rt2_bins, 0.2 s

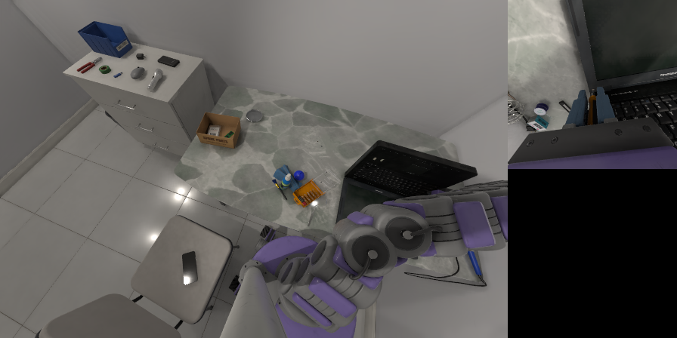R 602 -346 58, 21 4 -98, -19 98 0, 19. Base. Camera 23 175 796, 38 24 -89, 54 -84 0

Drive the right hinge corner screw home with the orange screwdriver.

0 128 130 128 140 131 66 255 128 128 128
